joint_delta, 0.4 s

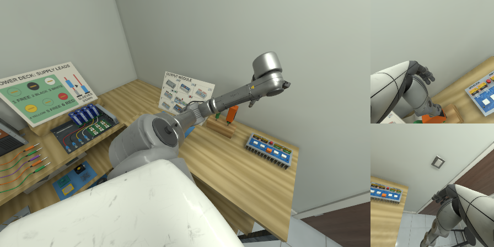R joints 95 49 -59 109 -108 96 -104, 561 -47 405, 0 0 -100, 100 0 0, 104, tips 9 -10 133, 25 112 135, 7 113 135, -11 113 131. L joints 40 44 -13 113 26 -113 51, 654 387 290, -1 5 -100, -90 -44 -1, 63, tips 12 -11 134, 26 -91 136, 7 -90 135, -11 -43 72. Torso joints 759. Base. Head 63 45. Camera 94 73 661, 32 63 -70, 89 -46 0

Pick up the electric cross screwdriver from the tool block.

R499501500499500499498500 L400649531553632607555499t500500500i500500500m500499500r500500500 B500500500
